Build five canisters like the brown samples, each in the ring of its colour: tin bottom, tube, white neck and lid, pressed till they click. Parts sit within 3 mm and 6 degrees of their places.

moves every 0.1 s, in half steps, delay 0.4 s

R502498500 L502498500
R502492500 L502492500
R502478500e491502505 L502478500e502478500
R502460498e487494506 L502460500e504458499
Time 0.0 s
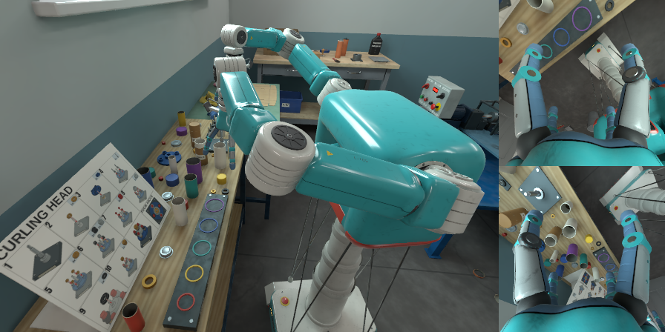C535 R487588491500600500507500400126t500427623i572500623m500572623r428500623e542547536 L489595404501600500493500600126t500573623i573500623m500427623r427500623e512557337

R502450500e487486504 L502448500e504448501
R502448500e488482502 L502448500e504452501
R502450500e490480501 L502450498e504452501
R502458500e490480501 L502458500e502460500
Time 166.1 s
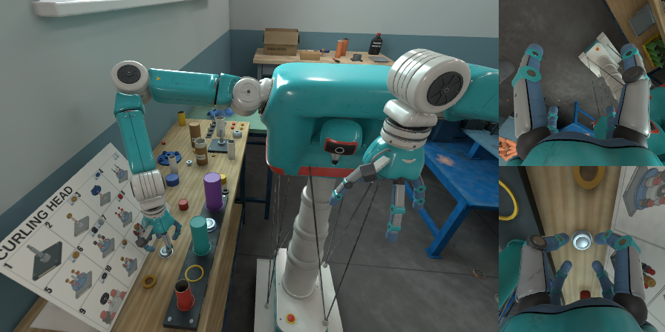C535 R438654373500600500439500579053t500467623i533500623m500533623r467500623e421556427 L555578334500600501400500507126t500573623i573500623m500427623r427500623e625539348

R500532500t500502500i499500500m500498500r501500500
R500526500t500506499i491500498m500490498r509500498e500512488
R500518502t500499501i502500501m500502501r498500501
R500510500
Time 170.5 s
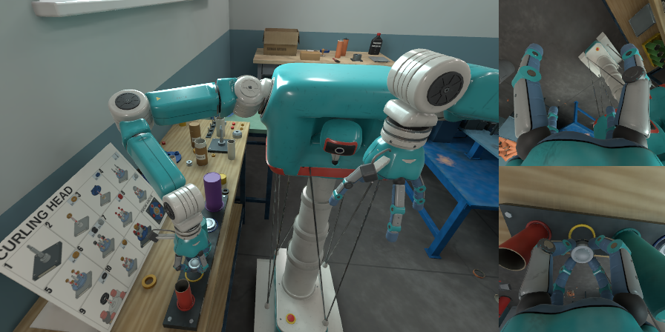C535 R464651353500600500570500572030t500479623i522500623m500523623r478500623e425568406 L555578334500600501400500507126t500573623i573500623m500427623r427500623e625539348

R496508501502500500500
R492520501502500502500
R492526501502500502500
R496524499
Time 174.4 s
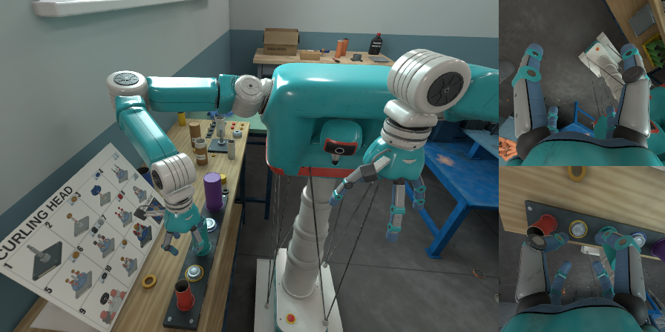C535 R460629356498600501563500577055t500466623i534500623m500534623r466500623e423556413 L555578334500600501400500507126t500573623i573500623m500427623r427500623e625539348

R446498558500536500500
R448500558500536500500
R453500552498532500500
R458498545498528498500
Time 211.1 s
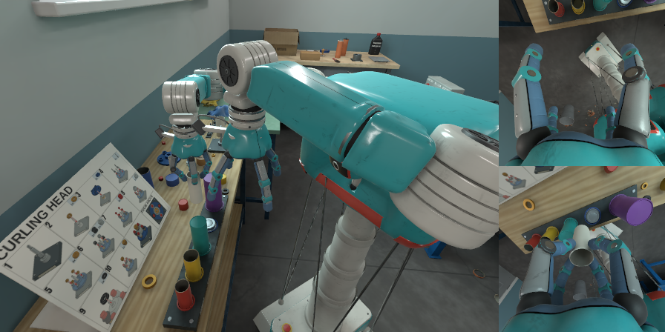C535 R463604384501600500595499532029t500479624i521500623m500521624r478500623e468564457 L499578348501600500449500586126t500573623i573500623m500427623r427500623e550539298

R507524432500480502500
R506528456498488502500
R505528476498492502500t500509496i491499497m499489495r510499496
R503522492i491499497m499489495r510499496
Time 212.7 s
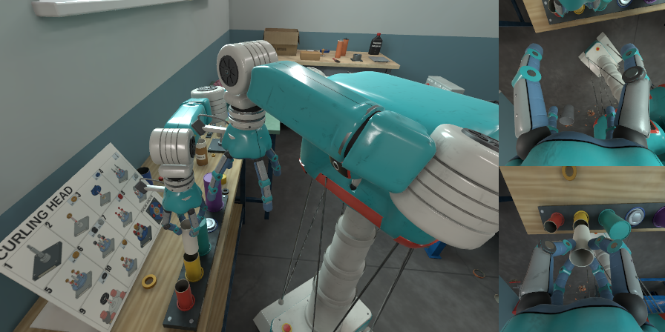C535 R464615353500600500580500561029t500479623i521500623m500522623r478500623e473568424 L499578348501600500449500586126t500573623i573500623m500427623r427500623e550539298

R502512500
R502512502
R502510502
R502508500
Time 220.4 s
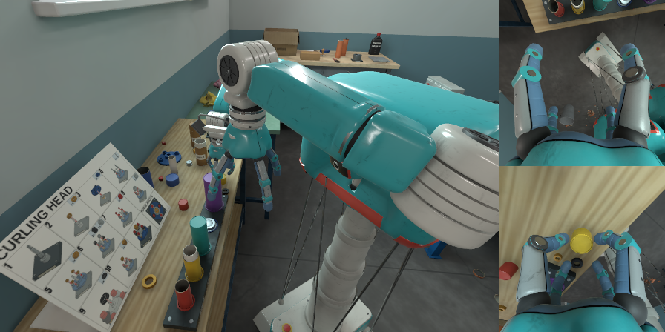C535 R474652461501600500595499468053t500467623i533500623m500533623r467500623e500556513 L499578348501600500449500586126t500573623i573500623m500427623r427500623e550539298

R500506500
hold
hold
R502498500
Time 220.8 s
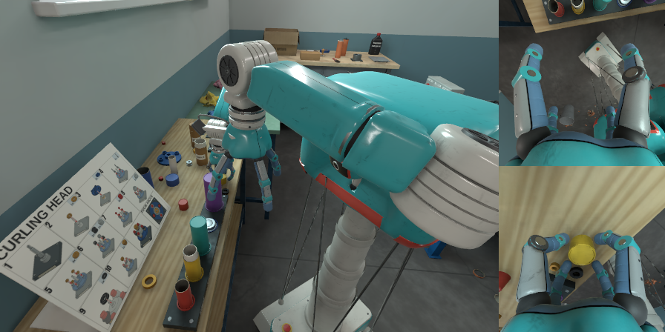C535 R474660461501600500595499468052t500467623i533500623m500533623r467500623e498562512 L499578348501600500449500586126t500573623i573500623m500427623r427500623e550539298

hold
Rt500505500i496500500m500496500r504500500
Rt500513500i489500500m500489500r512500500
Ri489500500m500489500r512500500
Rt500506500i490500500m500490500r507500500
Rt500503499i499500499m500498499r502500499
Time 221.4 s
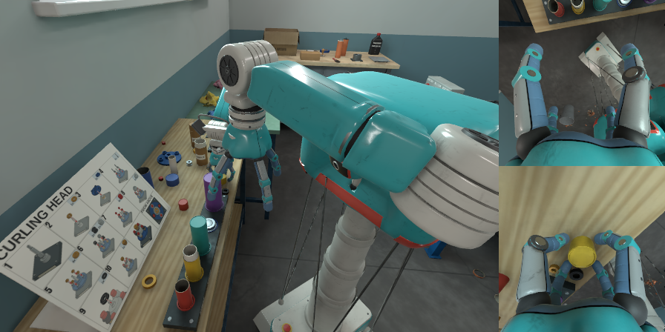C535 R474661461500600500595499468052t500467623i533500623m500533623r467500623e498563512 L499578348501600500449500586126t500573623i573500623m500427623r427500623e550539298

Rt500508496i491500496m500490496r510500496
Rt500514494i483500492m500482492r518500492
Rt500517492i478500490m500477489r522500489
hold
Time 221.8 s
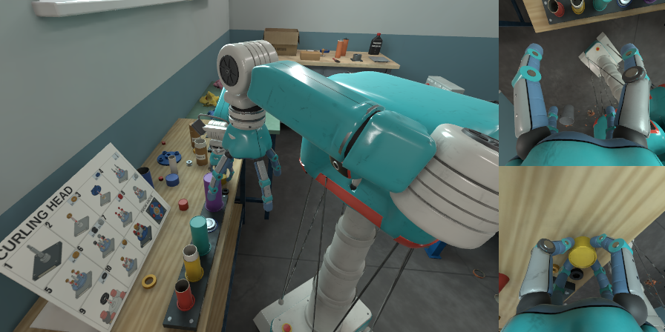C535 R474661460501600500595499468036t500476624i525500624m500526624r475500624e498563512 L499578348501600500449500586126t500573623i573500623m500427623r427500623e550539298

Rr521500490
hold
hold
R500482500
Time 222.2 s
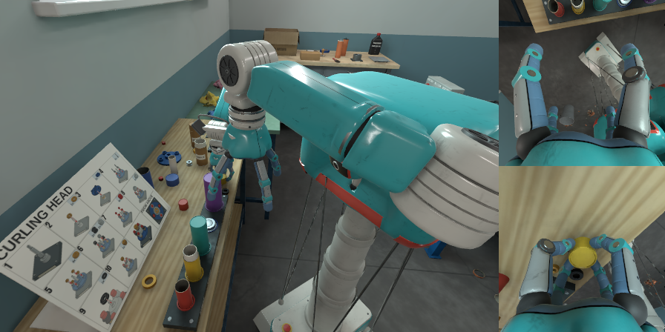C535 R474661461501600500595499468033t500478623i524500623m500525623r477500623e498563512 L499578348501600500449500586126t500573623i573500623m500427623r427500623e550539298

R500464500
R502444498
R503430494500498500500
R500414484500494500500
R499404476500492500500
R499402462500490500500
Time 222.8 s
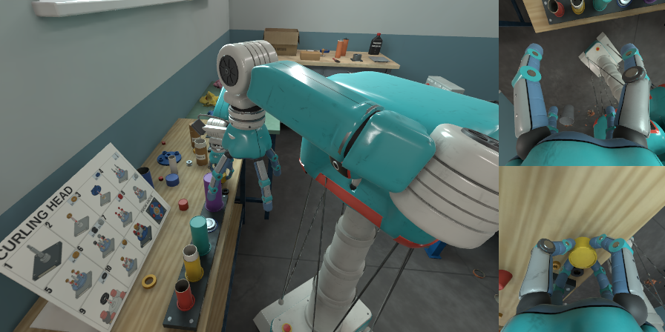C535 R473657460500600500595499468033t500478623i524500623m500525623r477500623e499560512 L499578348501600500449500586126t500573623i573500623m500427623r427500623e550539298

R498408449500486500500
R496420435500482500500
R496434423500480500500e454530468
R495448411500476500500e438542452
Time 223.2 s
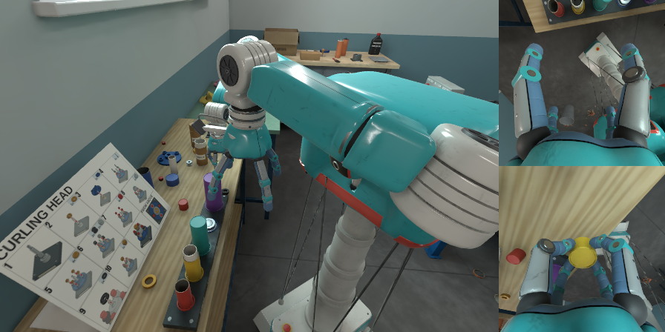C535 R473640457500600500596500471033t500478623i524500623m500525623r477500623e502550513 L499578348501600500449500586126t500573623i573500623m500427623r427500623e550539298

R494462404500474500500
R493476400500474500500
R493486398500472500500
R495492397500472500500
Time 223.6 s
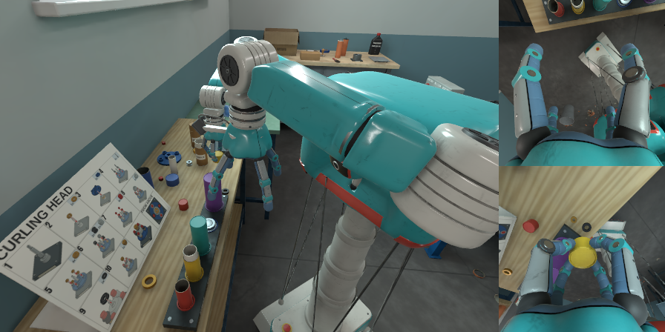C535 R472623443500600500599500483033t500478623i524500623m500525623r477500623e496551509 L499578348501600500449500586126t500573623i573500623m500427623r427500623e550539298

R493496396500472500500
R493498396500472502500
R495498397500472502500
R495498397500474502500
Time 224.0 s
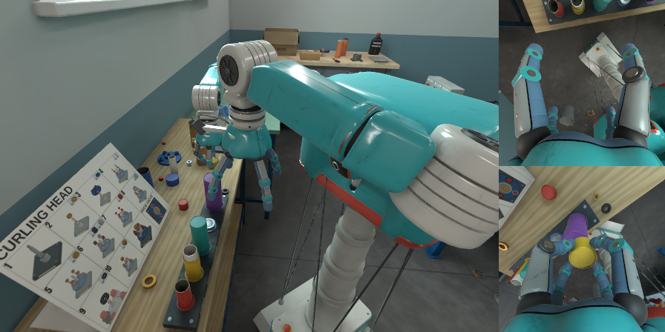C535 R470618425500600500600500500033t500478623i524500623m500525623r477500623e481563493 L499578348501600500449500586126t500573623i573500623m500427623r427500623e550539298

R495498399500474500500
R495498399500472500500
R495500397500472502500
R495504397498472502500
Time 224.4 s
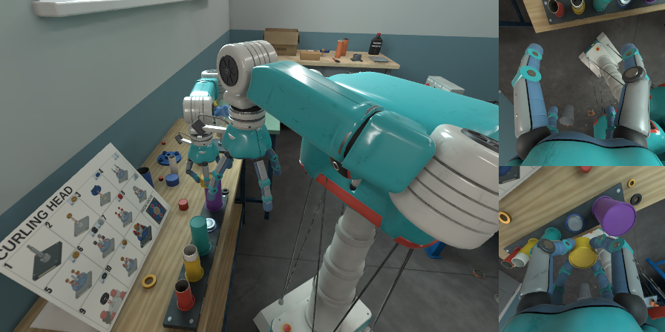C535 R468618399500600500597500524033t500478623i524500623m500525623r477500623e471570470 L499578348501600500449500586126t500573623i573500623m500427623r427500623e550539298

R494508401498474502500t500515493i479501490r520501491
R495510413500476500500
R495514429500480500500
R498518449498488502500
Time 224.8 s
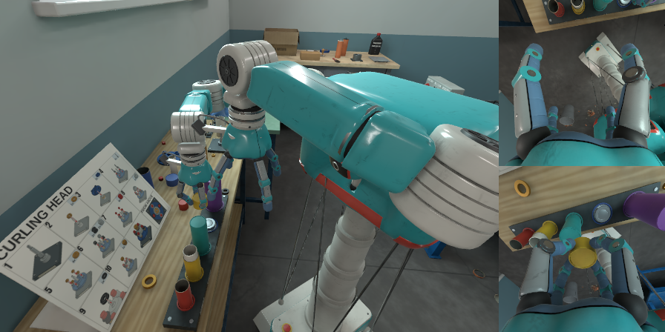C535 R466618376500600501590499543033t500478623i524500623m500525623r477500623e469572447 L499578348501600500449500586126t500573623i573500623m500427623r427500623e550539298

R500522470498492502500
R500518488i479501490m501478489r520501491
R500512498i479501490m501478489r520501491
R502506500i479501490m501478490r520501491
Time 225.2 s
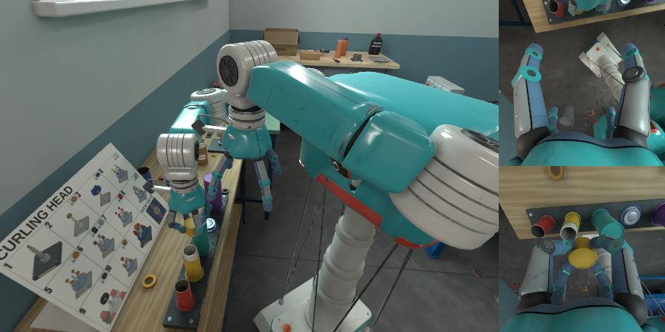C535 R464621357501600501581499559033t500478623i524500623m500525623r477500623e472572428 L499578348501600500449500586126t500573623i573500623m500427623r427500623e550539298

R502502500i479501490m501478490r520501491
R502500502i479501490m501478490r520501491
Ri479501490m501478490r520501491
Ri479501490m501478490r520501491
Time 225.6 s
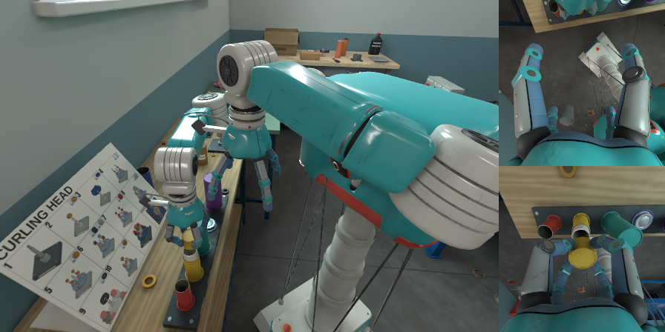C535 R464625353500600500579500562033t500478623i524500623m500525623r477500623e473574424 L499578348501600500449500586126t500573623i573500623m500427623r427500623e550539298

R502496500i479501490m501478490r520501491
Ri479501490m501478490r520501491
Ri479501490m501478490r520501491e498480502
Ri479501490m501478490r520501491e496462501
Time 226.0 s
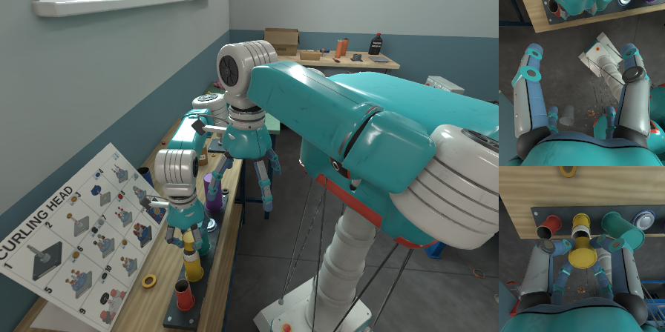C535 R464626353500600500579500562033t500478623i524500623m500525623r477500623e473574424 L499578348501600500449500586126t500573623i573500623m500427623r427500623e550539298

Ri479502490m501478490r520502491e496456499
Ri479502490m501478490r520502491e498458500
R502496502i479502490m501478490r520502491e499458494
Ri479502490m501478490r520502491e501472496
Ri479502490m501478490r520502491
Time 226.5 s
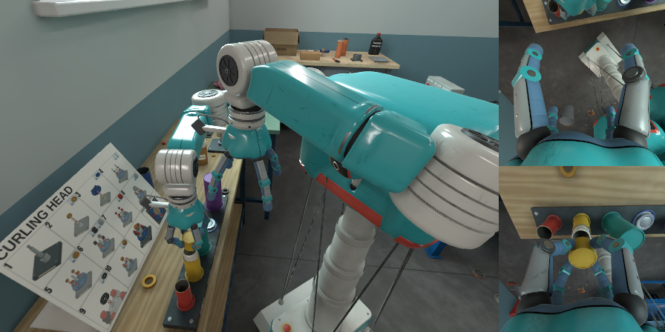C535 R464626353500600500579500562033t500478623i524500623m500525623r477500623e473570424 L499578348501600500449500586126t500573623i573500623m500427623r427500623e550539298

Ri479502490m501478490r520502491
Ri479502490m501478490r520502491
Ri479502490m501478490r520502491
Ri479502490m501478490r520502491
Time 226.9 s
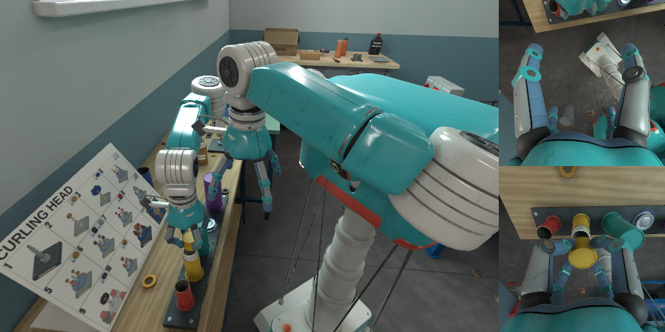C535 R464627353500600500579500562033t500478623i524500623m500525623r477500623e473562424 L499578348501600500449500586126t500573623i573500623m500427623r427500623e550539298

R498502500i479502490m501478490r520502491
R492508497500500498500i479502490m501478490r520502491
R492514497i479502490m501478490r520502491
R496514499502500498500i479502490m501478490r520502491
R500512500i479502490m501478490r520502491
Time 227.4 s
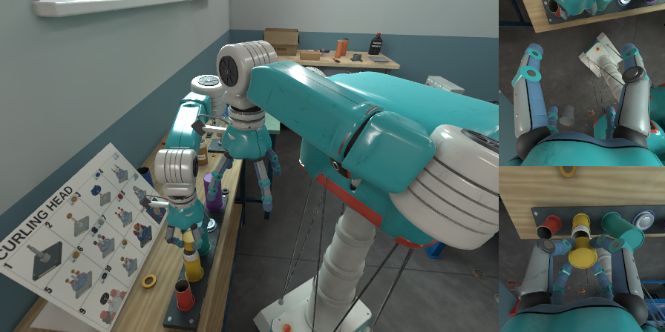C535 R464626353500600500579500562033t500478623i524500623m500525623r477500623e473562423 L499578348501600500449500586126t500573623i573500623m500427623r427500623e550539298

R502510500i479502490m501478490r520502491
R502508500i479502490m501478490r520502491
R500508502i479502490m501478490r520502491
R500506502i479502490m501478490r520502491
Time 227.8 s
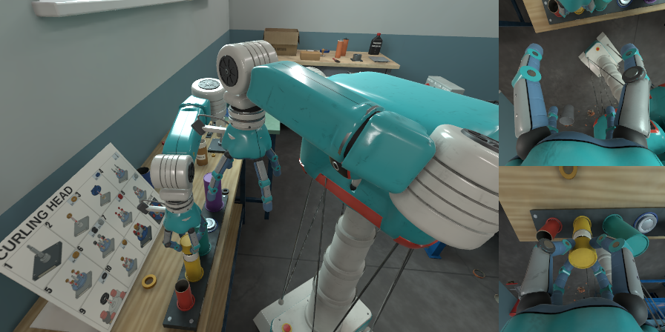C535 R463629352501600501579498562033t500478623i524500623m500525623r477500623e473564422 L499578348501600500449500586126t500573623i573500623m500427623r427500623e550539298

R502504500i479502490m501478490r520502491
R502502500i479502490m501478490r520502491
R502502502i479502490m501478490r520502491
Ri479502490m501478490r520502491
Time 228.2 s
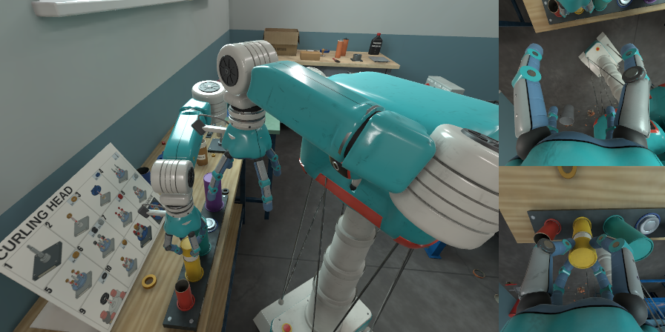C535 R462632352501600501579498562033t500478623i524500623m500525623r477500623e473566421 L499578348501600500449500586126t500573623i573500623m500427623r427500623e550539298

Ri479502490m501478490r520502491
Ri479502490m501478490r520502491
R502496500i479502490m501478490r520502491
Ri479502490m501478490r520502491
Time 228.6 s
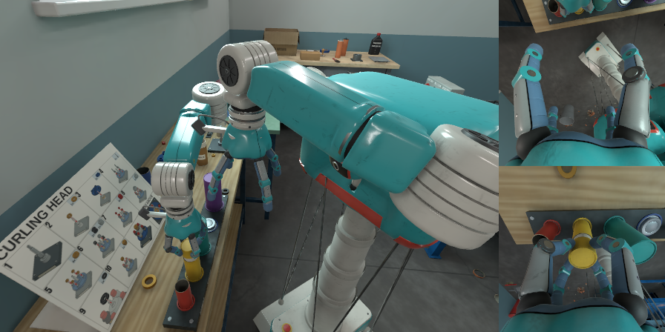C535 R463633352501600501579498562033t500478623i524500623m500525623r477500623e473566421 L499578348501600500449500586126t500573623i573500623m500427623r427500623e550539298

R502500500i479502490m501478490r520502491
R502506500i479502490m501478490r520502491
R502512500i479502490m501478490r520502491
R502512500i479502490m501478490r520502491
R502510502i479502490m501478490r520502491
R502510502i479502490m501478490r520502491
R502510500i479502490m501478490r520502491
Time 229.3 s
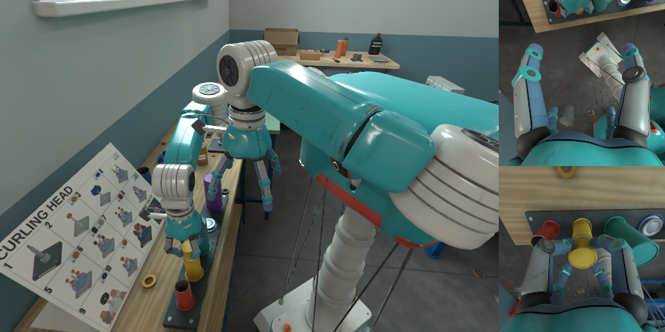C535 R463635352501600501579498562033t500478623i524500623m500525623r477500623e473567421 L499578348501600500449500586126t500573623i573500623m500427623r427500623e550539298

R502512500i479502490m501478490r520502491
R502514500500500500500i479502490m501478490r520502491
R502516502i479502490m501478490r520502491
R502516502i479502490m501478490r520502491
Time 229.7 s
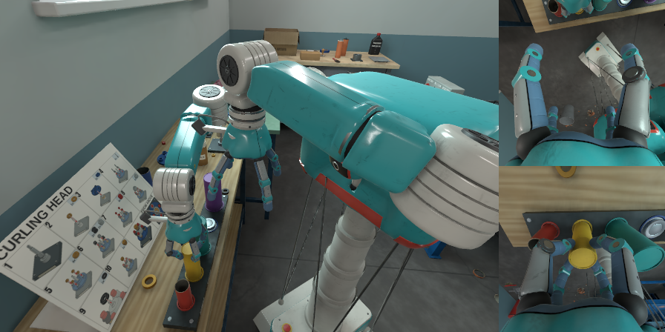C535 R462637352501600501579498562033t500478623i524500623m500525623r477500623e474568421 L499578348501600500449500586126t500573623i573500623m500427623r427500623e550539298

Ri479502490m501478490r520502491
Ri479502490m501478490r520502491
Ri479502490m501478490r520502491
Ri479502490m501478490r520502491
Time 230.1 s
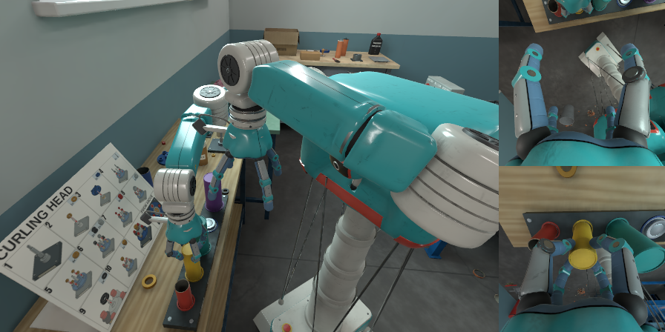C535 R463637352501600501579499562033t500478623i524500622m500525623r477500623e474569421 L499578348501600500449500586126t500573623i573500623m500427623r427500623e550539298

Ri479502490m501478490r520503491
Rt500513494i481502492m501480492r518502493
R502510502t500506498i491501497m501490497r508501497
R502502502500500500500t500499500i500500501m500500501r500500501
R500498500t500498500i501500500m500502500r498500500
R500498500t500498500i502500500m500503500r498500500
Rt500497499i503500499m500503499r497500499
Rt500489500i510500500m500510500r490500500
Rt500489500i511500500r490500500
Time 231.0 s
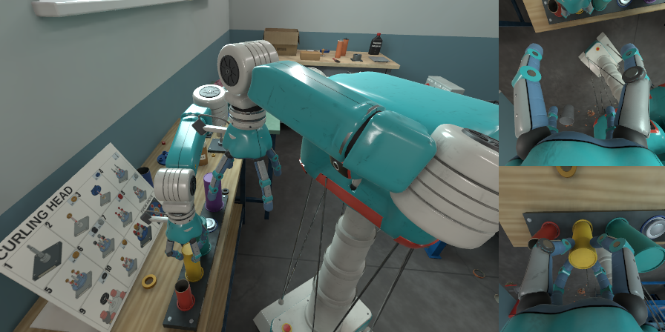C535 R463637352501600501579499562035t500477623i525500623m500526623r476500623e474569421 L499578348501600500449500586126t500573623i573500623m500427623r427500623e550539298

Ri507500500m500506500
Ri503500500m500502500
hold
R502492502
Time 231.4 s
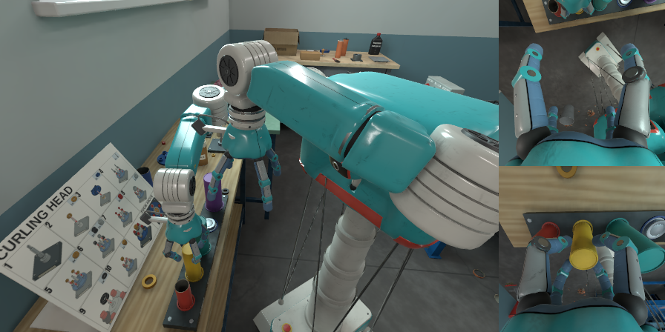C535 R462637352501600501579499562045t500472623i529500622m500531623r472500623e474569421 L499578348501600500449500586126t500573623i573500623m500427623r427500623e550539298

R502486502
R502474500
R502462500
R498454514500504500500
R491450535500508500500
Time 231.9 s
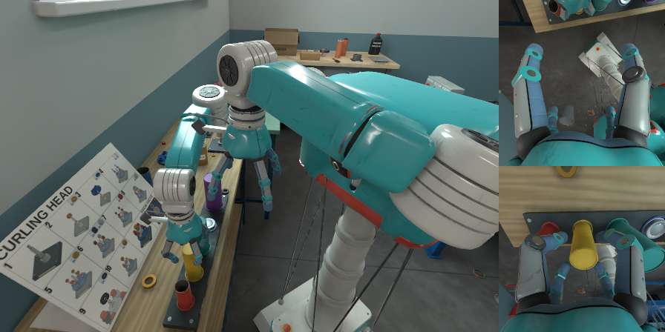C535 R462637352501600501579499562059t500464623i536500623m500536623r464500623e474568421 L499578348501600500449500586126t500573623i573500623m500427623r427500623e550539298

R480458562500514500500
R473470585500520500500
R470482597500524500500
R467490601500526500500
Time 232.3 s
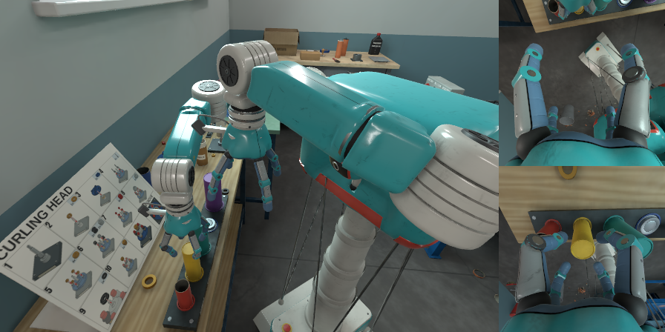C535 R462630353501600501579499561059t500464623i536500623m500536623r464500623e473565423 L499578348501600500449500586126t500573623i573500623m500427623r427500623e550539298

R467494601500526500500
R467496601500524500500
R467496601500524500500
R467496601500524500500
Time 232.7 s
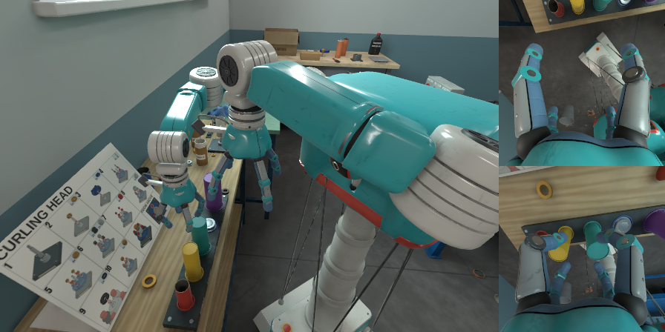C535 R457624370501600500587499549059t500464623i536500623m500536623r464500623e469560440 L499578348501600500449500586126t500573623i573500623m500427623r427500623e550539298

R467498601502524500500
R467498601502524500500e521484575
R469498599500524500500
R467498599500526500500
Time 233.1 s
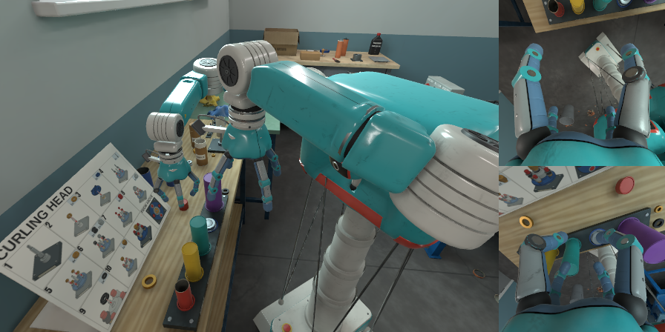C535 R449623392500600500595500532059t500464623i536500623m500536623r464500623e469558460 L499578348501600500449500586126t500573623i573500623m500427623r427500623e550539298

R467498601500526500500
R467496601500524500500
R467498601500524500500
R467498601500524500500
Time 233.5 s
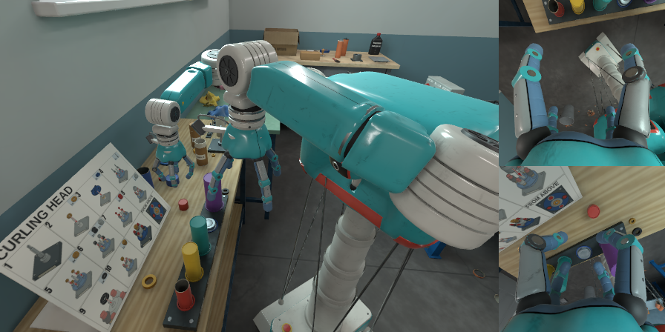C535 R442623413500600500599500514059t500464623i536500623m500536623r464500623e473555477 L499578348501600500449500586126t500573623i573500623m500427623r427500623e550539298

R467500601500524500500
R467504599500524502500
R467508599500524502500
R468512597500524500500
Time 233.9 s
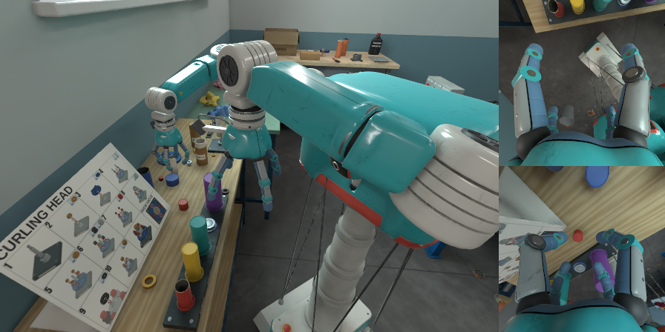C535 R435623435500600500600500495059t500464623i536500623m500536623r464500623e480554489 L499578348501600500449500586126t500573623i573500623m500427623r427500623e550539298

R471520587500522500500
R477528572500518500500
R486530551500512500500
R493530527500506502500e496506498
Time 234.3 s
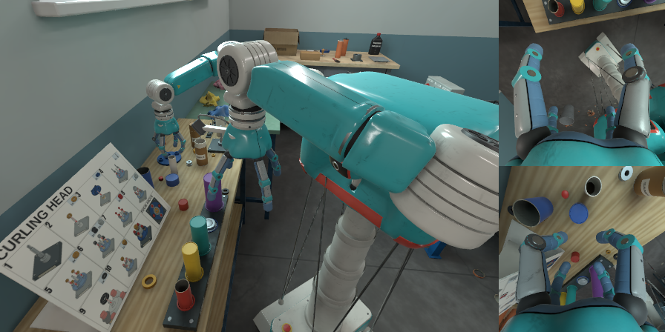C535 R428624457500600500597500477059t500464623i536500623m500536623r464500623e485553497 L499578348501600500449500586126t500573623i573500623m500427623r427500623e550539298

R496524514500504502500
R498516504
R502510500
R502504500
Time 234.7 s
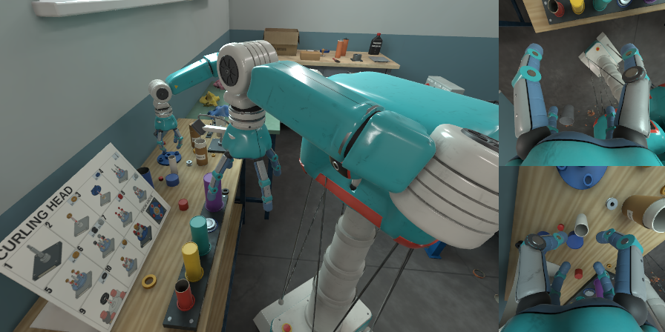C535 R423630473500600500593500464059t500464623i536500623m500536623r464500623e486555499 L499578348501600500449500586126t500573623i573500623m500427623r427500623e550539298

hold
hold
R502510500t500502500i499500500m500499500r501500500
R500524502t500505500i496500500m500495500r505500500
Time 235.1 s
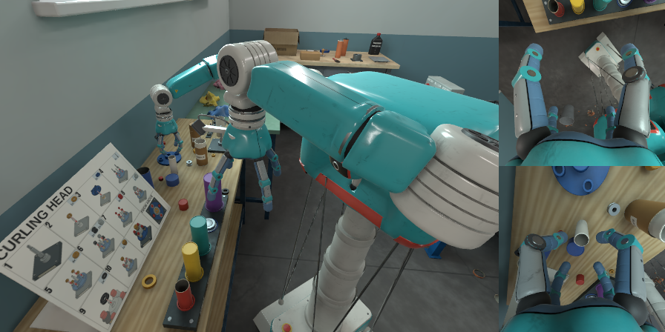C535 R422635475499600500593500463059t500464623i536500623m500536623r464500623e486556499 L499578348501600500449500586126t500573623i573500623m500427623r427500623e550539298

R500536502
R500540502t500505500i496500500m500496500r505500500
R502534502t500504500i496500500m500496500r504500500
R502524502i496500500m500496500r503500500
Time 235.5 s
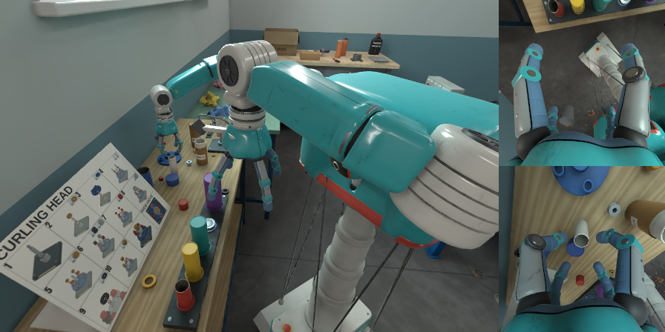C535 R422636475499600500593500463058t500464623i536500623m500536623r464500623e486557499 L499578348501600500449500586126t500573623i573500623m500427623r427500623e550539298

R502514500t500503499i495500499m500495499r505500499
R502508500t500501500i498500500m500498500r501500500
R502502500t500504499i495500499m500495499r505500499
Rt500499501i500500501m500500501r499500501
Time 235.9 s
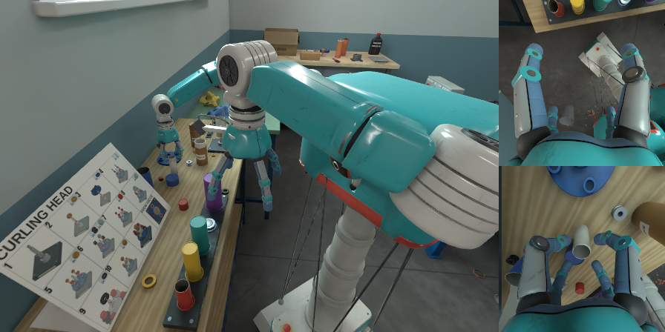C535 R422643475500600500593500463048t500470623i532500623m500532623r469500623e484561497 L499578348501600500449500586126t500573623i573500623m500427623r427500623e550539298

Ri501500501m500501501
hold
Rt500504500i497500500m500496500r504500500
Rt500513500i488500500m500488500r512500500
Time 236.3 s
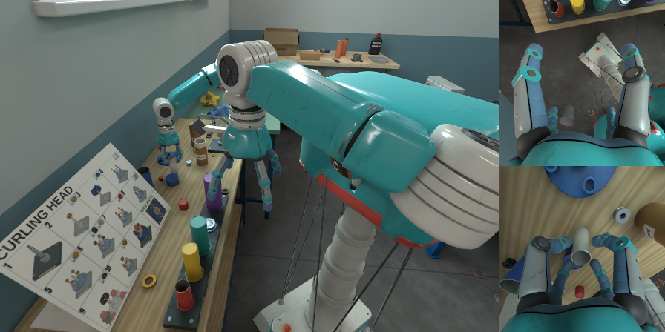C535 R422647475499600500593500463040t500473623i527500622m500527622r473500622e484562497 L499578348501600500449500586126t500573623i573500623m500427623r427500623e550539298

Rt500513500m500488500r512500500
Rt500506500i489500500m500492500r508500500
Rt500501499i497500500m500499499r501500499
Rt500506497i495500497m500492496r507500496
Rt500510495i490500494m500487494r513500494
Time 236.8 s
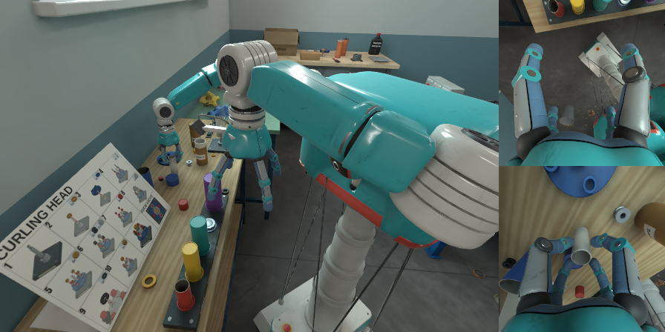C535 R422647475499600500593500463033t500477624i524500623m500524623r476500623e484562497 L499578348501600500449500586126t500573623i573500623m500427623r427500623e550539298

Rt500508497i493500496m500490496r509500496
hold
hold
R502482500
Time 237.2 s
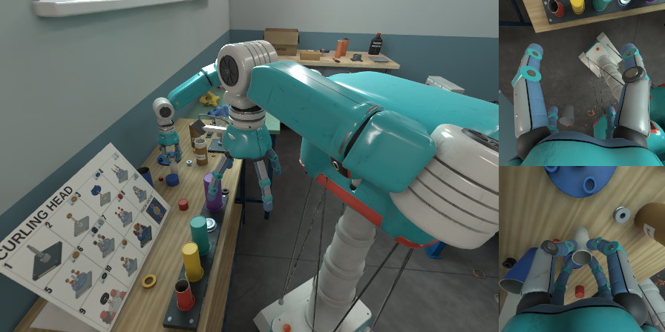C535 R422647475499600500593500463025t500482624i519500624m500520624r480500624e484562497 L499578348501600500449500586126t500573623i573500623m500427623r427500623e550539298

R502466498
R503448494500498500500
R504434486i492500497r509500497
R507422473500494500500m500490496
